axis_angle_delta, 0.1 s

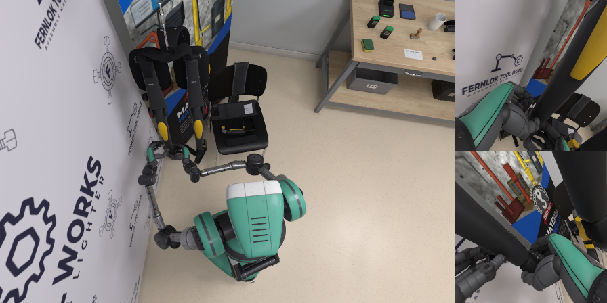R 562 222 953, 61 71 -36, 71 -69 -15, 37, tips 15 22 124, 21 72 125, 4 74 125, -12 74 121, -28 70 109. L 562 249 1031, 32 -81 -50, -94 -34 -4, 33, tips 14 -26 123, 21 -72 125, 4 -77 125, -12 -75 122, -28 -77 110. Base. Camera -19 242 2409, 30 -20 -93, -39 -92 7

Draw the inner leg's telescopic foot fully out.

right position: 0.0 -0.1 -0.4; rotation: -0.51 0.78 -0.37 0.1; gripper: 2.1; thumb: 0.1 2.9 -1.0; index: -0.1 -1.7 -0.4; middle: 0.0 -1.1 -0.3; ring: 0.0 -0.5 -0.1; little: 0.0 0.0 0.0
left position: 0.0 0.1 0.0; rotation: 0.00 -0.24 0.97 0.1; gripper: 5.2; thumb: 0.1 1.4 0.1; index: 0.0 -0.5 0.1; middle: 0.0 -0.2 0.0; ring: 0.0 -0.5 0.0; little: 0.0 -0.4 0.0
